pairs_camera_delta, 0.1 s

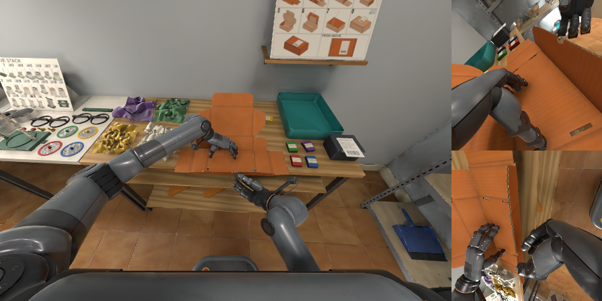R 55 108 593, -76 -54 37, 8 48 87, 26, tips 17 25 124, 25 67 125, 6 68 125, -15 68 121. L -14 25 738, 3 64 77, -100 4 1, 96, tips 17 13 121, 29 -106 123, 6 -109 124, -18 -107 121. Base. Head 0 50. Camera 1398, 0 -64 -77

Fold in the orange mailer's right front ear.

R: position x=+39 y=+19 z=-2 rotation rx=+7.4 ry=+5.4 rz=-11.4 grip=-9 thumb thumb_x=+0 thumb_y=+4 thumb_z=+0 index index_x=-1 index_y=-7 index_z=+0 middle middle_x=+0 middle_y=-5 middle_z=+0 ring ring_x=+0 ring_y=-5 ring_z=+0 | L: position x=-2 y=+7 z=+5 rotation rx=-0.6 ry=-1.0 rz=+0.9 grip=-7 thumb thumb_x=+1 thumb_y=-3 thumb_z=+1 index index_x=+0 index_y=+0 index_z=+0 middle middle_x=+0 middle_y=+9 middle_z=+2 ring ring_x=+0 ring_y=+0 ring_z=+0
